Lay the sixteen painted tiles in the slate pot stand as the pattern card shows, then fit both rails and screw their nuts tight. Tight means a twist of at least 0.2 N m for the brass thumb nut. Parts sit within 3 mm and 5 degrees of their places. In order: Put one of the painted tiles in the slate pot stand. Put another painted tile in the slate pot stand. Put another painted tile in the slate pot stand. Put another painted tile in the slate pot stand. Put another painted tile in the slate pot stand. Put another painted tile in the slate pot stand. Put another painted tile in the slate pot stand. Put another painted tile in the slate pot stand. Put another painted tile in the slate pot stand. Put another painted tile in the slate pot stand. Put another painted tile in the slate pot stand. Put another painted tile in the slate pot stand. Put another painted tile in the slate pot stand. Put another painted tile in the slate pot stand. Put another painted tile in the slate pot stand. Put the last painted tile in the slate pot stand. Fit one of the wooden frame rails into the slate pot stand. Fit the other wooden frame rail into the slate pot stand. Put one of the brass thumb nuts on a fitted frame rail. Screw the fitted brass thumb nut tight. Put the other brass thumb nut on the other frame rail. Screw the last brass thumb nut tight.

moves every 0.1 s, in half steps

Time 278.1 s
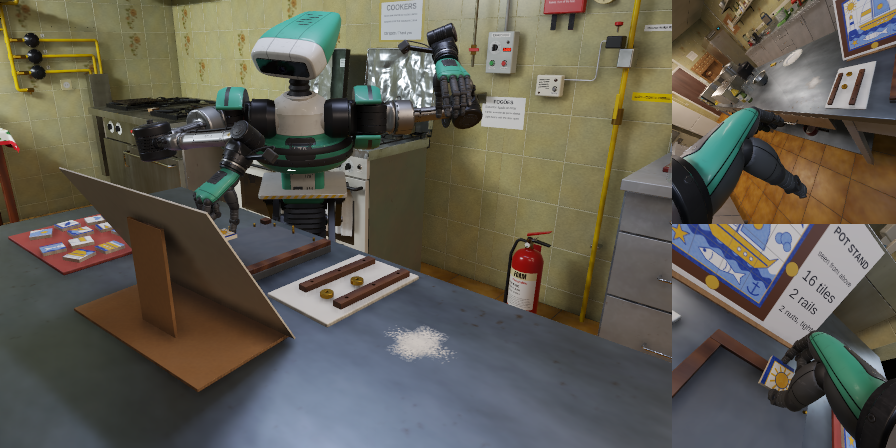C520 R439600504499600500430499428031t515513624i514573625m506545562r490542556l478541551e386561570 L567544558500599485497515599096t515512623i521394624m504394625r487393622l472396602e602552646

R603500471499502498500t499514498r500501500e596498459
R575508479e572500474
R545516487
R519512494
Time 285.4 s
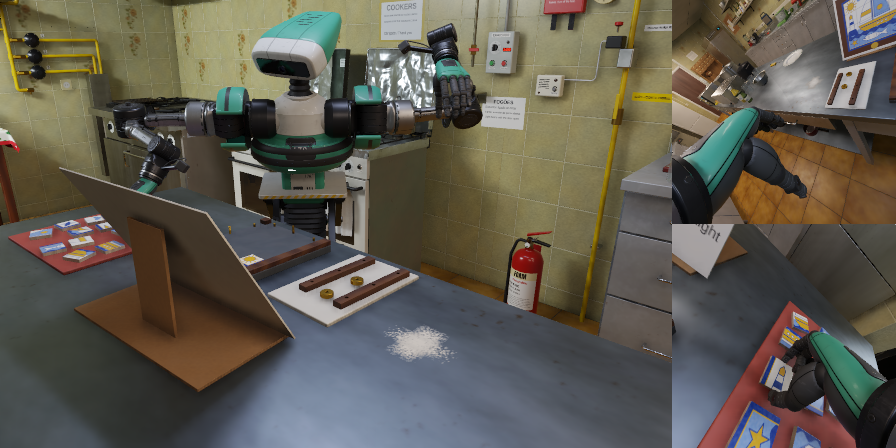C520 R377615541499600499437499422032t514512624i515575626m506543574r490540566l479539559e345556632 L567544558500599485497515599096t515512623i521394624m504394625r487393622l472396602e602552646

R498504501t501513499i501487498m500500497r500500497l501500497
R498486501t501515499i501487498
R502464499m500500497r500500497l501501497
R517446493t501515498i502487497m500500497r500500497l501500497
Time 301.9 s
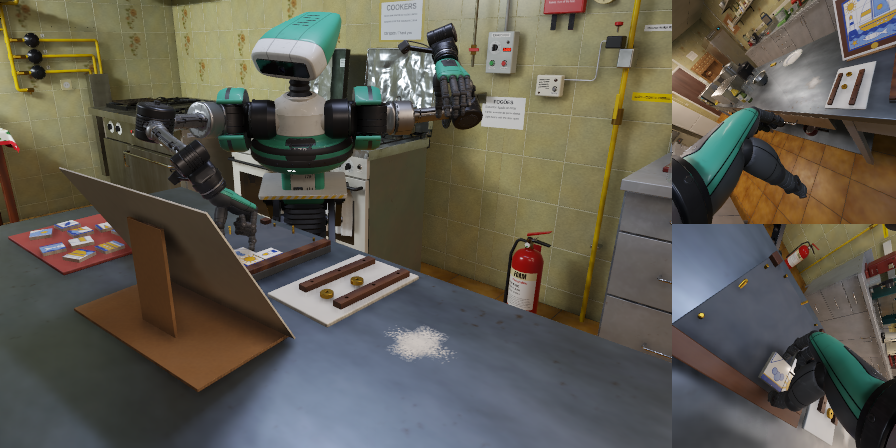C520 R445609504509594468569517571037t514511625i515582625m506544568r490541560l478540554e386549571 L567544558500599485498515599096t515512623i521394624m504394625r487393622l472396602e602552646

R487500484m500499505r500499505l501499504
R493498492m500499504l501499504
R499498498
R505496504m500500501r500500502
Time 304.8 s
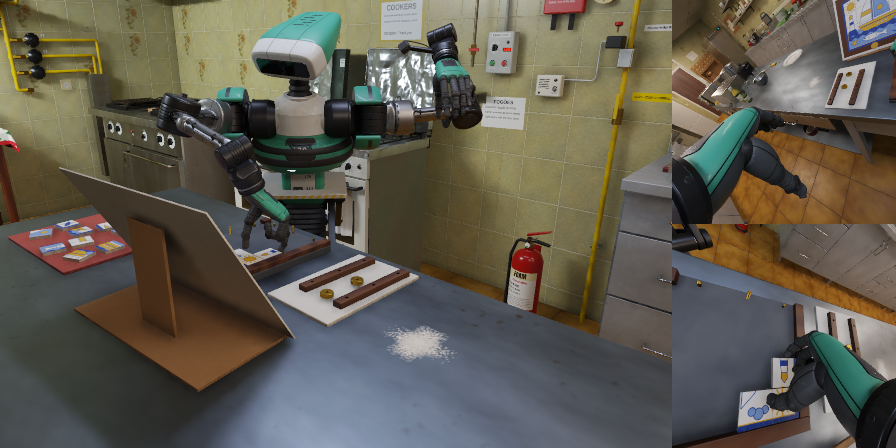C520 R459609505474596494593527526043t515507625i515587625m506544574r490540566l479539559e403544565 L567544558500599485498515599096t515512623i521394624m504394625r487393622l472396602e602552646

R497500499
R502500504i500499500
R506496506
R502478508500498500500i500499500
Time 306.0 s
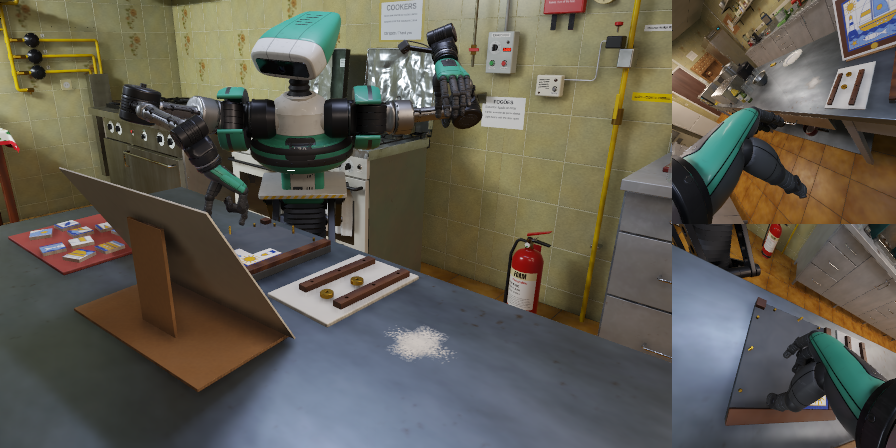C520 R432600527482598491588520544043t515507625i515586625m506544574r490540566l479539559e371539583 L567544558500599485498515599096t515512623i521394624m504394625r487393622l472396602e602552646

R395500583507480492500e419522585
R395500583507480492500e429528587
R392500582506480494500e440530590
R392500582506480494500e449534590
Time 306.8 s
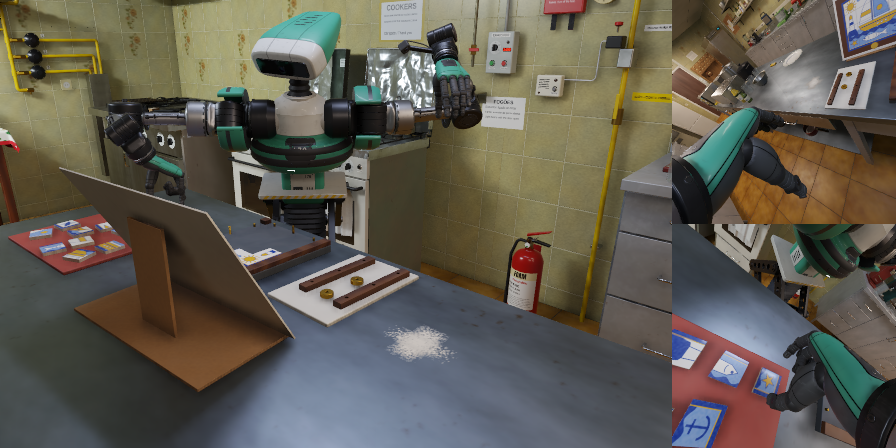C520 R387600562496600496573506568043t515507625i515586625m506544574r490540566l479539559e347554621 L567544558500599485498515599096t515512623i521394624m504394625r487393622l472396602e602552646

R399502578507482496500
R420510562508486498500
R443520542506488499500
R455526534504490500500e500496530 Le498500501
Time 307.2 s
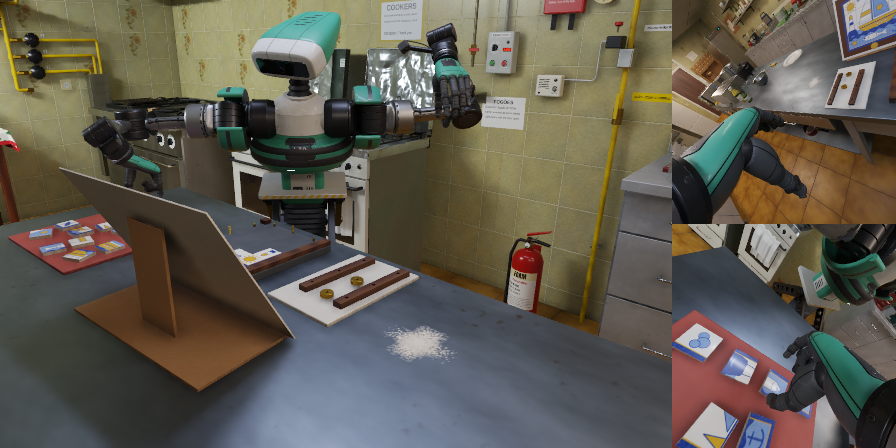C520 R370602575499600499565501576043t515507625i515586625m506544574r490540566l479539559e345560634 L567544558500599485498515599096t515512623i521394624m504394625r487393622l472396602e602552646

R456526533504492500500e500484530 Le498500501
R460528531504492500500e504488523
R464532526504494500500e502500520
R477524517502496499500e502500512
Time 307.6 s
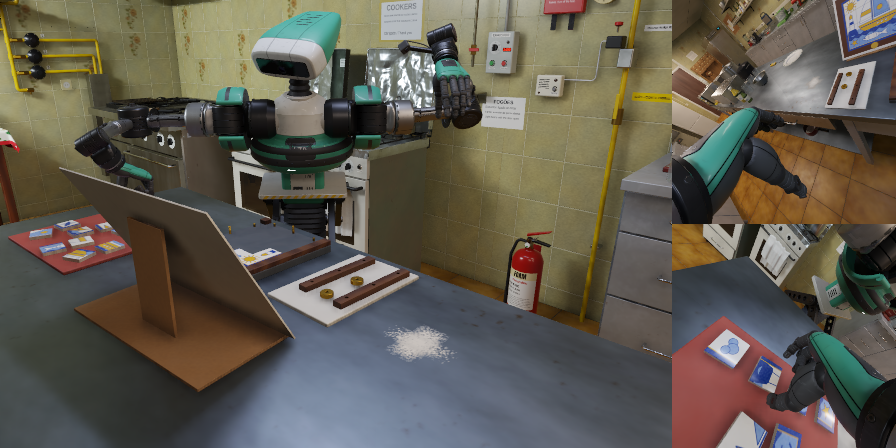C520 R361609582500600502560498580043t515507625i515586625m506544574r490540566l479539559e345558640 L567544558500599485497515599096t515512623i521394624m504394625r487393622l472396602e602552646

R492510507
hold
R500500500
hold
hold
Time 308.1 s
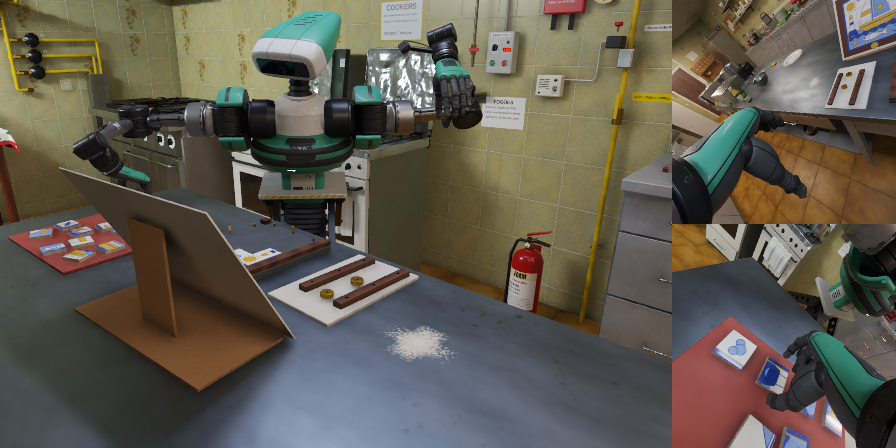C520 R360610582501600502560498580043t515507625i515586625m506544574r490540566l479539559e345558641 L567544558500599485498515599096t515512623i521394624m504394625r487393622l472396602e602552646

R502508499501500502500i500499500
R504516498t500504500i500495500
R501524497
R499524498i500495500
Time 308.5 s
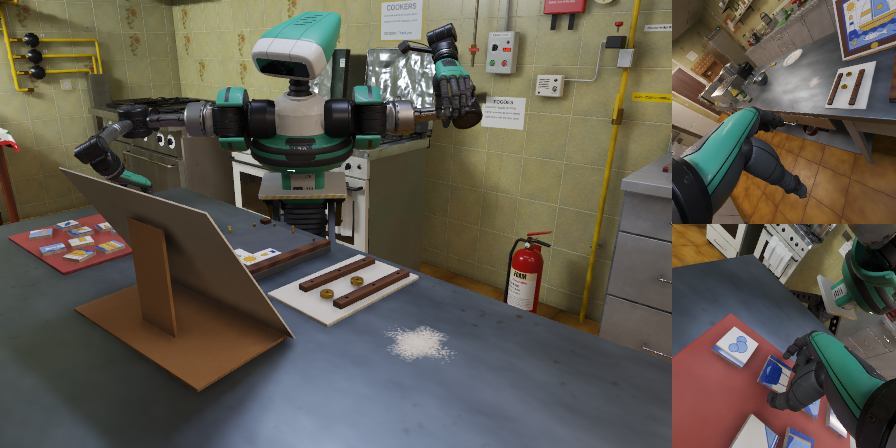C520 R361613582500600503560498580038t515510625i515582625m506544574r490540566l479539559e345558640 L567544558500599485498515599096t515512623i521394624m504394625r487393622l472396602e602552646

R500516500t500503500i500495500
Rt500504500i500495500
R498506501502502499500i500495500
Ri500495500
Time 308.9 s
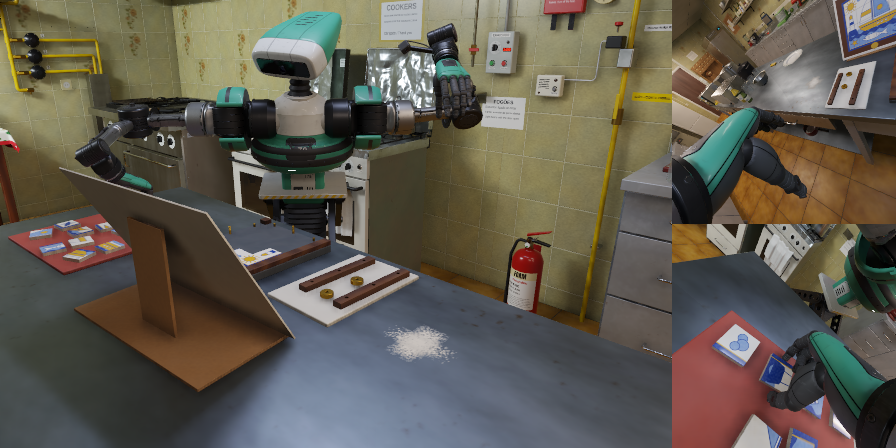C520 R361614582500600502560499580036t515510625i515579625m506544574r490540566l479539559e345558640 L567544558500599485497515599096t515512623i521394624m504394625r487393622l472396602e602552646

R500508500502500499500t500505500i500495500
Ri500495500
Rt500505500i500495500
R498504501i500494500
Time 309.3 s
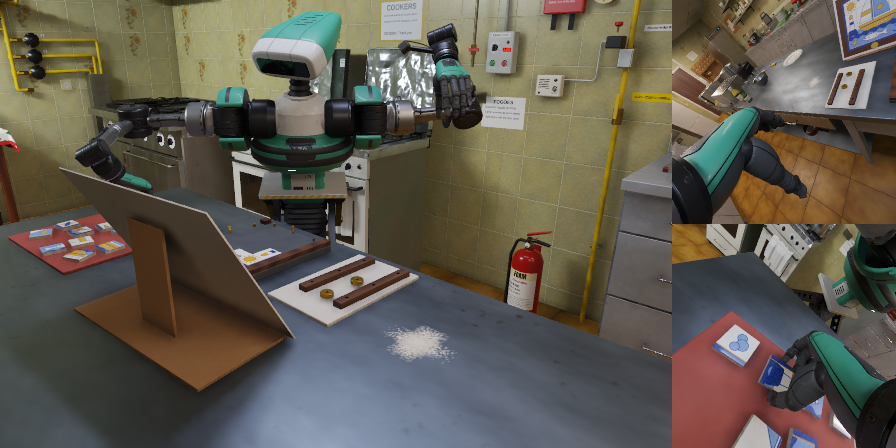C520 R361614582499600503560498580034t515511625i515575626m506544574r490540566l479539559e345558640 L567544558500599485497515599096t515512623i521394624m504394625r487393622l472396602e602552646

R498486501
R502464499t500502500i500498500
R517446489500508500500t501506500i501494499m500500499r500500499
R534442479500516500500t501511499i502489498m500500497r500500497l500500498
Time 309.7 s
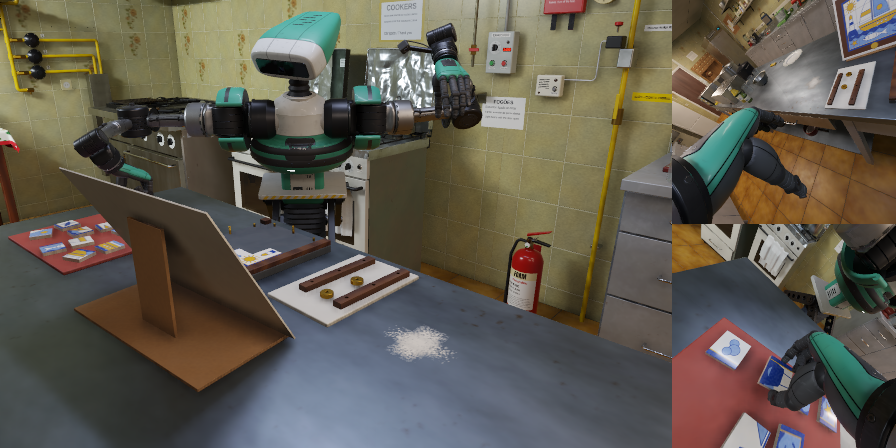C520 R363606581500600503563498578031t515512625i515574626m506543574r490540565l479539559e345558640 L567544558500599485498515599096t515512623i521394624m504394625r487393622l472396602e602552646

R561452462500528500500t501514498i502486497l501500497
R583466448499538498500m500500497r500500497
R596482438499546498500t500515498i501485497m500500497r500500497l501501497
R600494434499548498500m500500497
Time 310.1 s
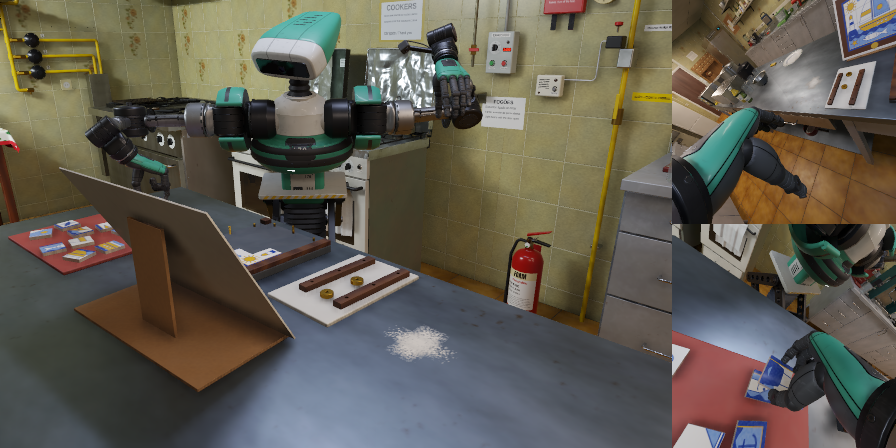C520 R378600571500600502580499560030t515513624i515573625m506544570r490540562l479539556e345557632 L567544558500599485498515599096t515512623i521394624m504394625r487393622l472396602e602552646

R602498433499548498500m500500497r500500497l500500498
R605498433499550498500t501514498m500500497r500501497l500500498
R605500433498550496500
R603500434496548497500m500500497r500501498l500501498
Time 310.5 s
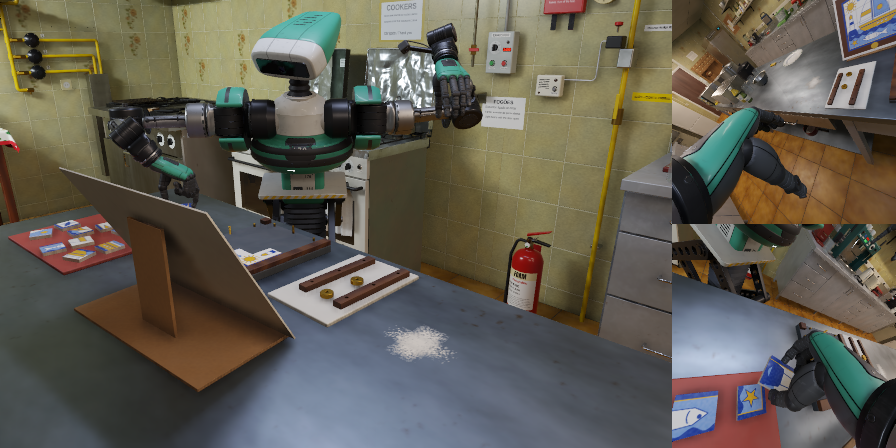C520 R401600557501600503596499528030t515513624i515573625m506544567r490540559l479540553e347556622 L567544558500599485498515599096t515512623i521394624m504394625r487393622l472396602e602552646

R603500434497548499500
R605500433497550499500
R604500432497550499500i502486497m500501498r500501499l500501499
R603498434496550497500
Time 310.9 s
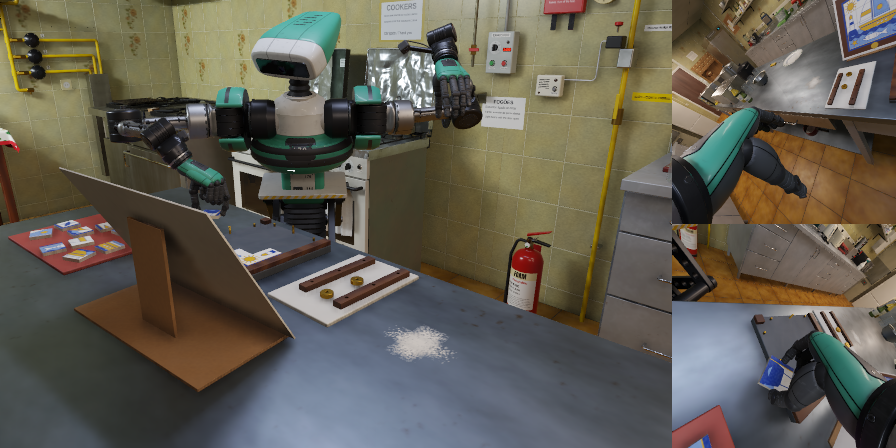C520 R426600541500600502599500488031t515513624i515573625m506544564r490541557l478541552e351556608 L567544558500599485497515599096t515512623i521394624m504394625r487393622l472396602e602552646

R603498434496548497500
R605500433497548499500t502515499r499501499
R605500433497550499500e552484419
R603500434497548499500e561480419
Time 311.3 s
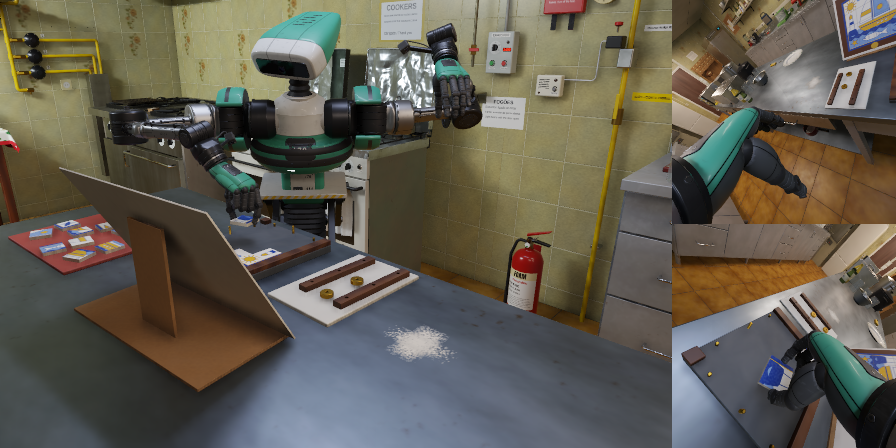C520 R446600529501600501590500457031t515513624i515573625m506545563r490542556l478542551e360555592 L567544558501599485497515599096t515512623i521394624m504394625r487393622l472396602e602552646

R600500436497546499500e569482421
R591506441497542499500e568482433
R566516457496532500500e555490451
R540526473496520500500
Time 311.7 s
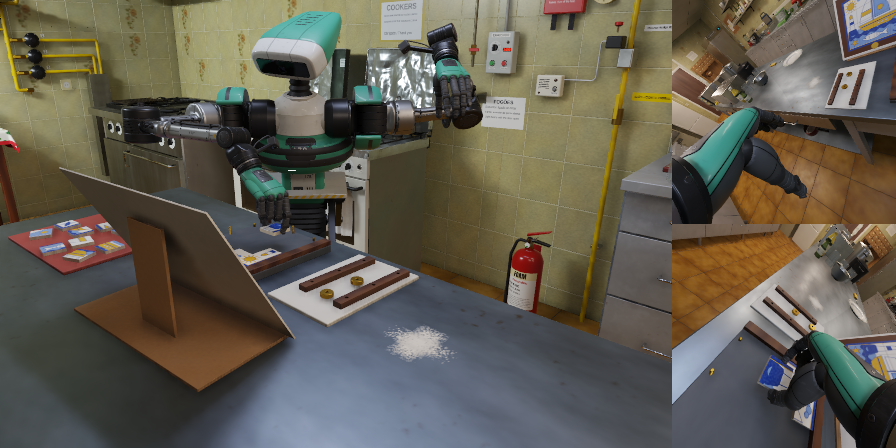C520 R466603517500600500573500432031t516513625i515573625m506545563r490542556l478542551e374551578 L567544558500599485498515599096t515512623i521394624m504394625r487393622l472396602e602552646

R517522486498510501500
hold
hold
hold
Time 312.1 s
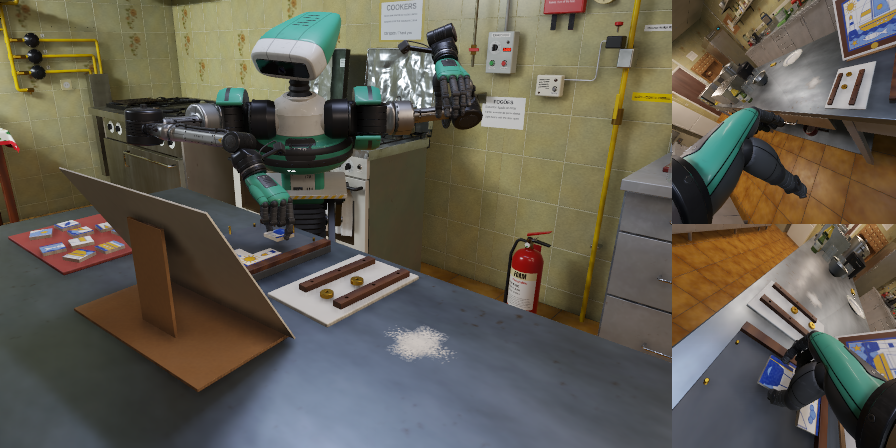C520 R467605516500600500571500430031t516513625i515573625m506545563r490542556l478542551e376552576 L567544558500599485498515599096t515512623i521394624m504394625r487393622l472396602e602552646

hold
R500516496501500497500
R500528491503498496500
R501530493
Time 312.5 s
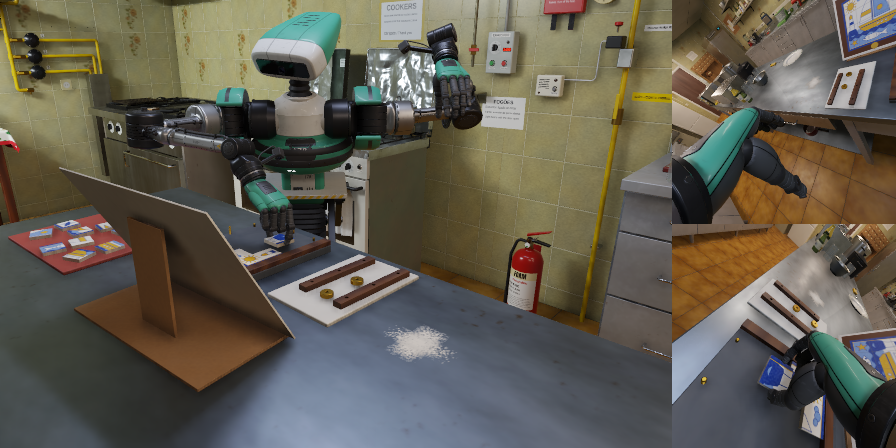C520 R467609514502600501572499430031t516513625i515573625m506545563r490542556l478542551e377554576 L567544558500599485498515599096t515512623i521394624m504394625r487393622l472396602e602552646

R501524497
R496518497
R495510496
R496504497
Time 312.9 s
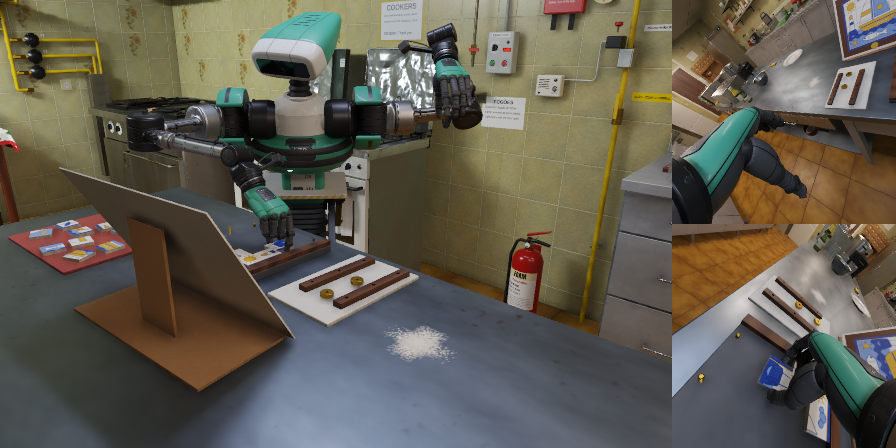C520 R467612514502600501572499430031t516513625i515573625m506545563r490542556l478542551e377556575 L567544558500599485497515599096t515512623i521394624m504394625r487393622l472396602e602552646

Rt499515498r500501499
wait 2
R499502498499500498500t499507499i500493499
R499502498496502497500t501500500i500499500r500499500
R498500501490502494500t500499500i500501500
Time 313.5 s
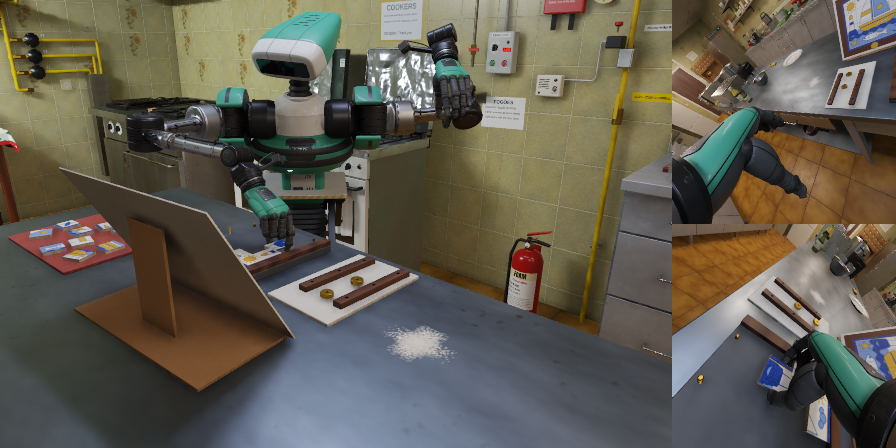C520 R467611514503600499571497430033t516511624i515573626m506545563r490542556l478542551e377556576 L567544558500599485498515599096t515512623i521394624m504394625r487393622l472396602e602552646

R499496503485502490500t500499500i500502500
R501494506484502488500t500498500i500502500
R503494505484502488500t500498500i500503500
R511496494488500491500t500492500i500511500m500499504r500499502l501498502
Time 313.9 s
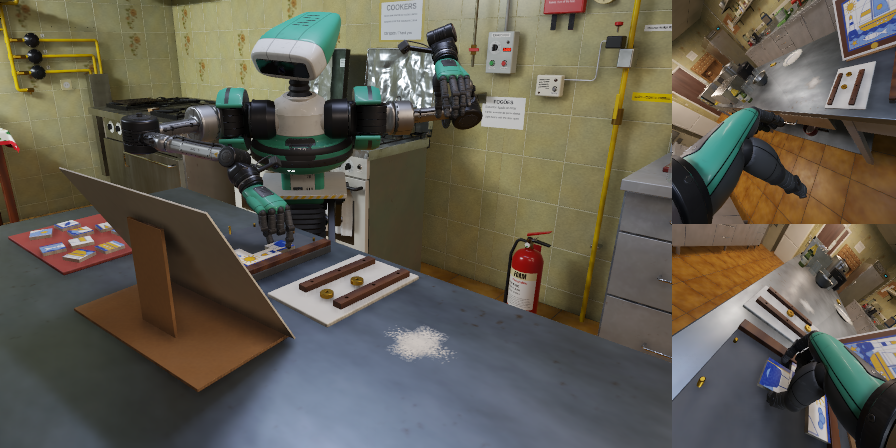C520 R468610514511599488570484430037t516509624i515576626m506545563r490542556l478542551e372558579 L567544558500599485498515599096t515512623i521394624m504394625r487393622l472396602e602552646

R515498482t500492500i500511500m500498507r500499506l501497503
R520502478t499494500m500498507r500499505l501498505
R520502478m500500506e521494484
R514502483t499503500m500501504r500500502l500500503
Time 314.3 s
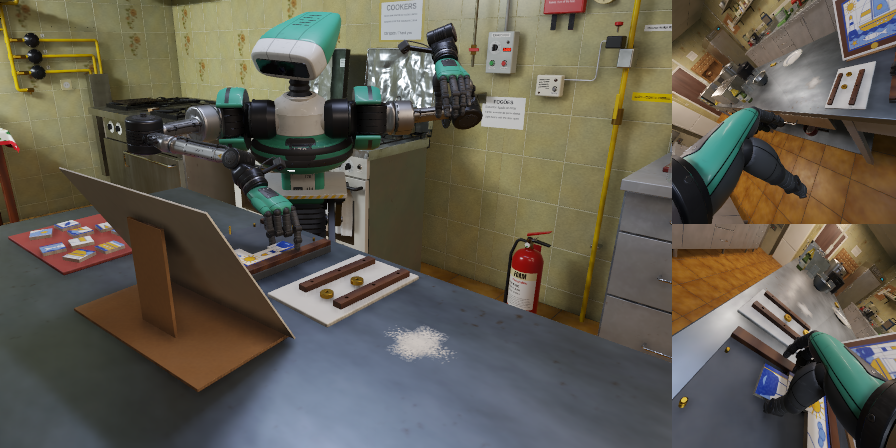C520 R472610510512599487570483430052t515498624i515586626m506543571r490541561l479539556e376558576 L567544558500599485498515599096t515512623i521394624m504394625r487393622l472396602e602552646

R508502489t500506501m500501503r500500502
R499502498t500506501r500500502l500500502
R495498503t500508501m500500501r500500502
R493480504t500508500r500500502l501500502
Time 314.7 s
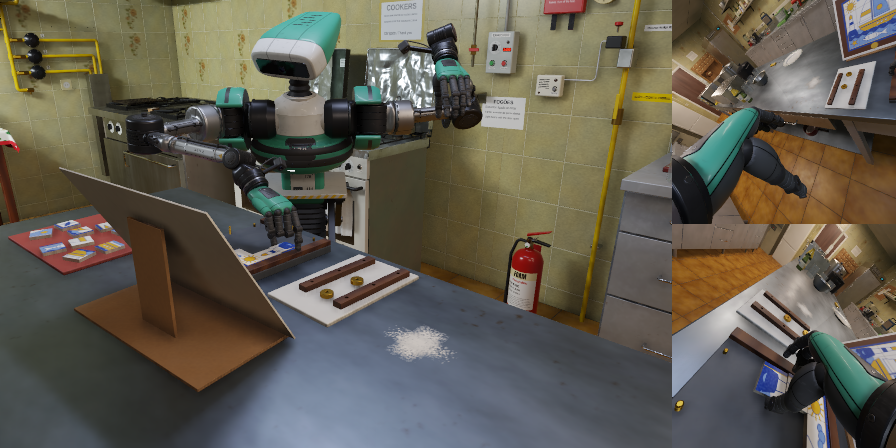C520 R471609510512599487570483430047t515503625i515586626m506543574r490541564l478539558e376557576 L567544558500599485498515599096t515512623i521394624m504394625r487393622l472396602e602552646

R492460502r500500502
R476452506t500501500
R449460512501502502500t499500500
R417476518504504503500t500501500
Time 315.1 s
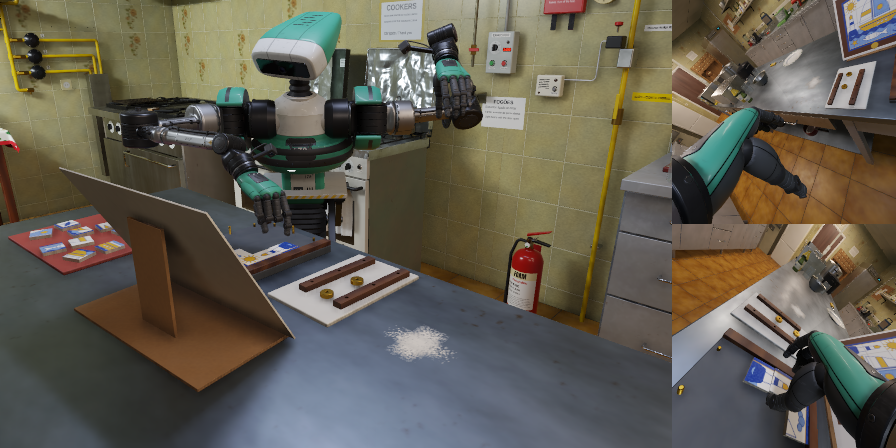C520 R464601511511599487569483430044t515506624i515586626m506543574r490541566l479539559e372554580 L567544558500599485498515599096t515512623i521394624m504394625r487393622l472396602e602552646

R393492522504504503500t500501500e437494564
R381498524504502503500
R377500526505502504500
R377500526505504504500
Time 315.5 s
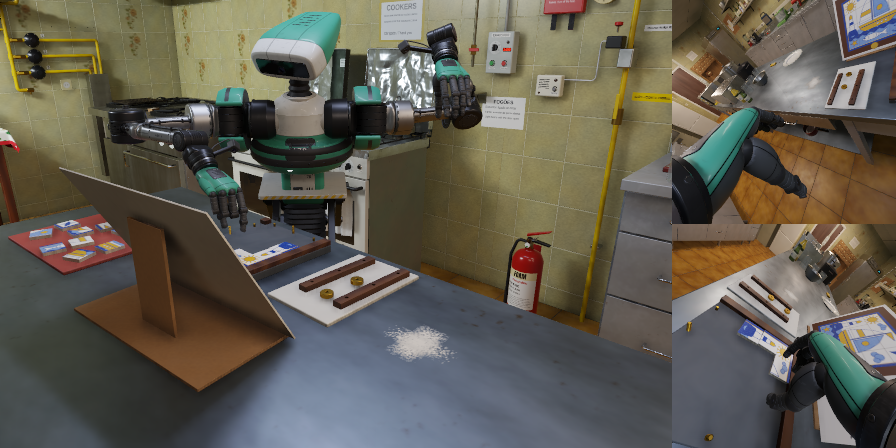C520 R438600516509599489568486428043t515507624i515586626m506543574r490541566l479539559e358555595 L567544558500599485498515599096t515512623i521394624m504394625r487393622l472396602e602552646

R376500524505504504500
R375500525506504503500
R375502525506504503500
R375500525505504504500
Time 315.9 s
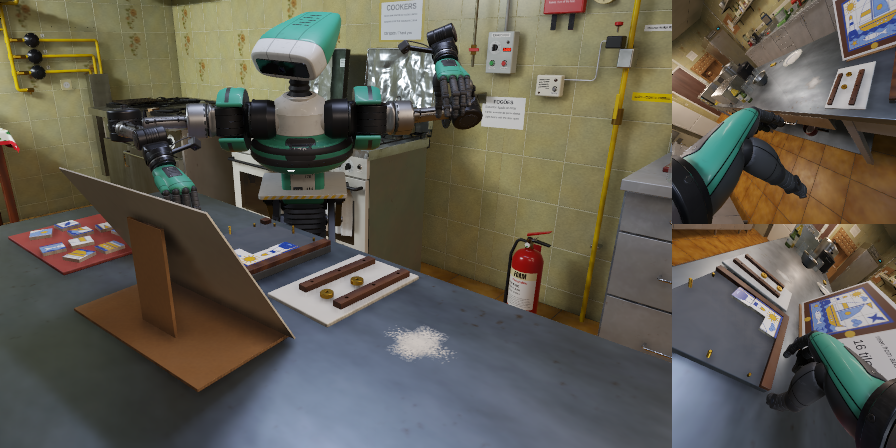C520 R411600521506599492565490425043t515507624i515586626m506543574r490541566l479539559e349556613 L567544558500599485498515599096t515512623i521394624m504394625r487393622l472396602e602552646

R375500525505504504500
R376500524504504503500
R376500524505502502500
R376500524506502503500
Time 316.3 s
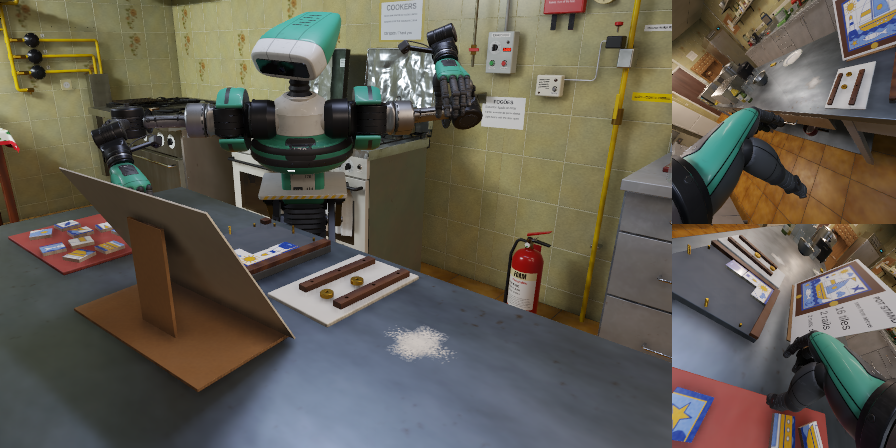C520 R384600527505600495564493423043t515507624i515586626m506543574r490541566l479539559e346557626 L567544558500599485498515599096t515512623i521394624m504394625r487393622l472396602e602552646

R376500524505504504500
R377500526505504504500
R377504526505504504500
R383524523505504504500
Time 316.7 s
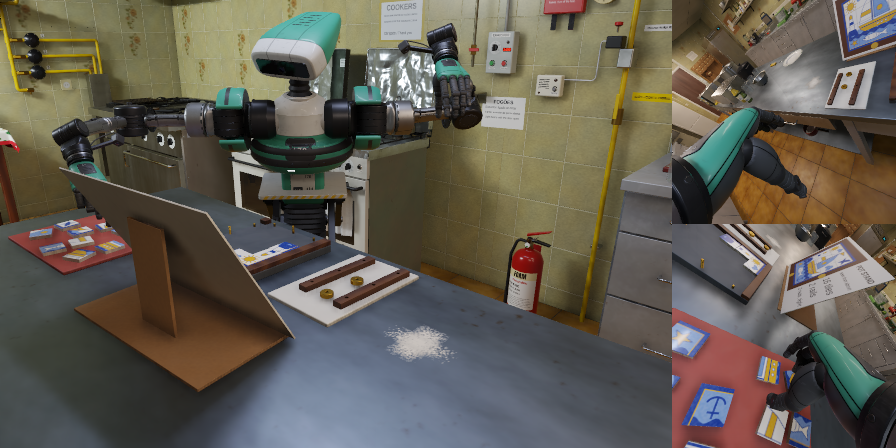C520 R358601532502600498562497421043t515507624i515586626m506543574r490541566l479539559e345556633 L567544558500599485498515599096t515512623i521394624m504394625r487393622l472396602e602552646

R395542521504504503500
R422546515
R450538509501502502500
R480522504
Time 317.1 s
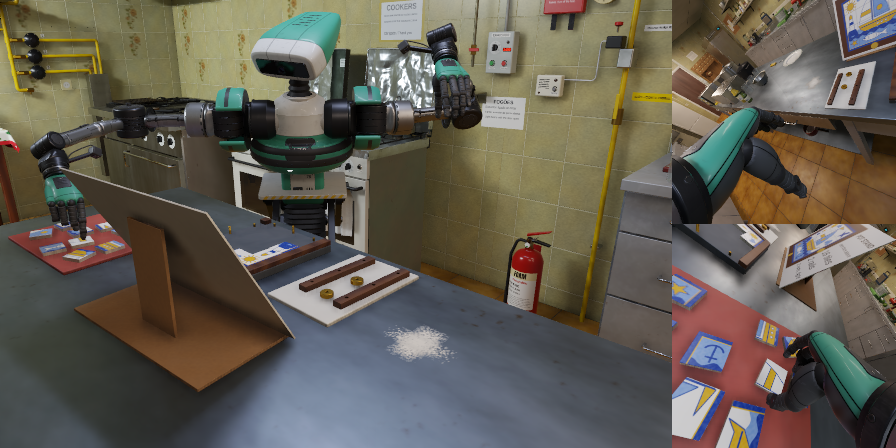C520 R343610535502600499561498420043t515507624i515586626m506543574r490541566l479539559e345557633 L567544558500599485498515599096t515512623i521394624m504394625r487393622l472396602e602552646

hold
R501500502501500502500
R500498500
hold
hold
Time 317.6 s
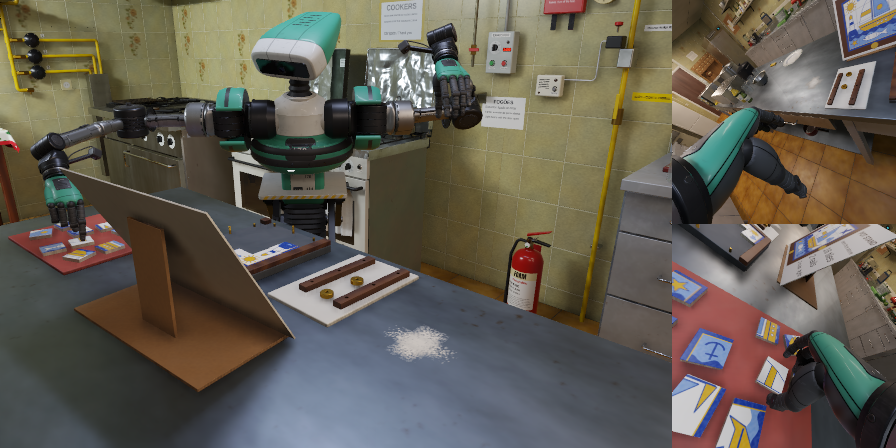C520 R343610535501600500561499420043t515507624i515586626m506543574r490541566l479539559e345557633 L567544558500599485498515599096t515512623i521394624m504394625r487393622l472396602e602552646

hold
R502510499502500499500t500504500i500496500
R501520497
R499526498t500504500i500496500
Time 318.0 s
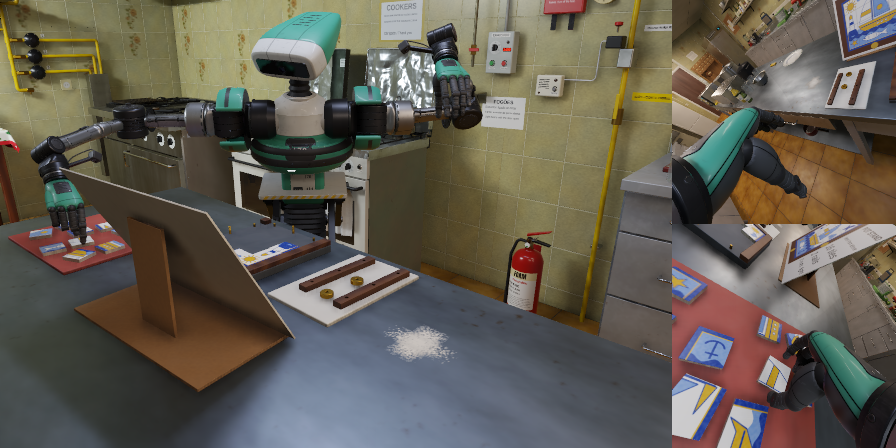C520 R343613535501600501561500421038t515510624i515583626m506543574r490541566l479539559e345557632 L567544558500599485498515599096t515512623i521394624m504394625r487393622l472396602e602552646

R500524500500502500500t500504500i500496500
R500516500i500496500
Rt500503500i500495500
Rt500504500i499495500
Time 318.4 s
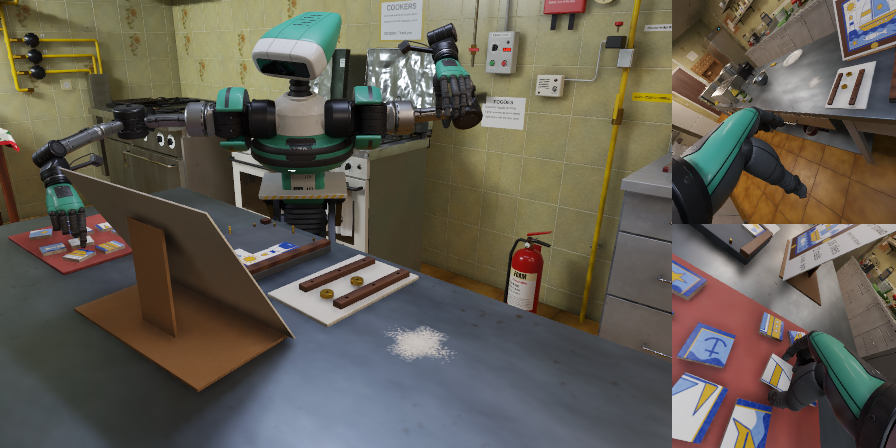C520 R343615535501600501560500420034t514512624i515578626m506543574r490541566l479539559e345557632 L567544558500599485498515599096t515512623i521394624m504394625r487393622l472396602e602552646

Ri500495500
Rt501505500i500494500
Ri500494500
Ri500494500
Rt500503500i500496499
Rt501508499i501492498m500500499r500500499l500500499
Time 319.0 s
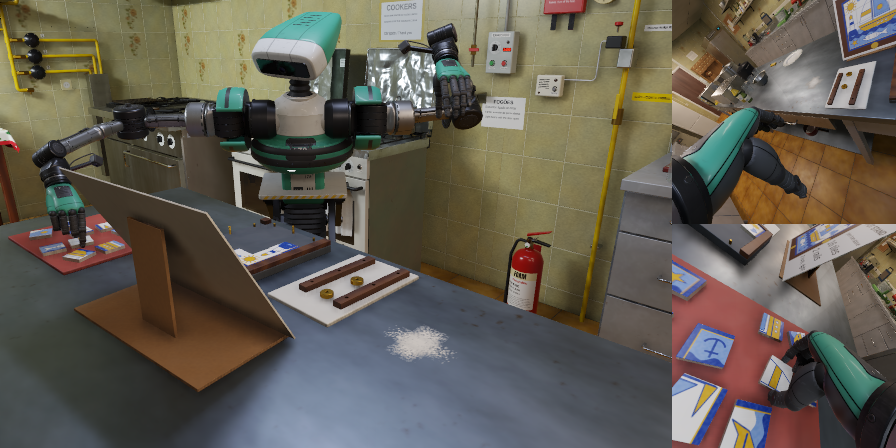C520 R343615534501600500560500420032t515512624i515574626m506543574r490541566l479539559e345557632 L567544558500599485497515599096t515512623i521394624m504394625r487393622l472396602e602552646

R498504501t501514498i502487497m500500497r500500497l500500497
R498486501t501514499i502487498l501500497
R503464501t501515499m500500497r500500497
R521444497i501487498m500500497r500500497l501501497
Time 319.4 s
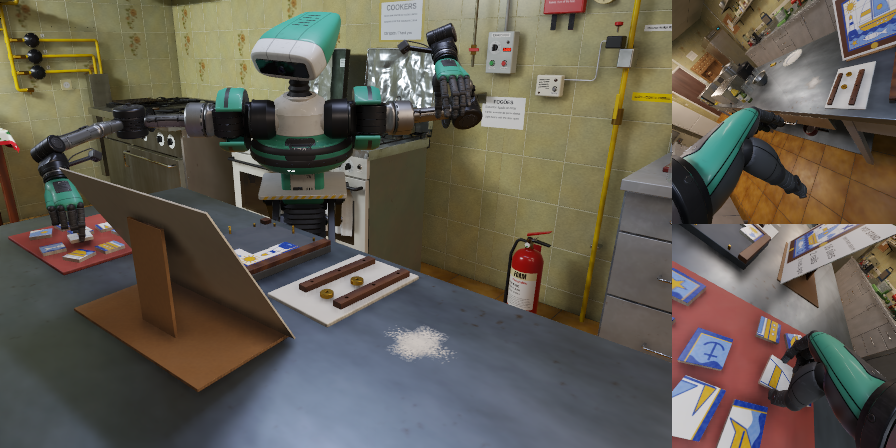C520 R343610534501600501560500420030t515514624i515573626m506543570r490541562l479539556e345557632 L567544558500599485498515599096t515512623i521394624m504394625r487393622l472396602e602552646

R545440494500498500500m500500497
R578450485500496500500i501486497m500500497r500500497
R607464478500494500500m500500497r500501497l500500498
R624482476500494500500
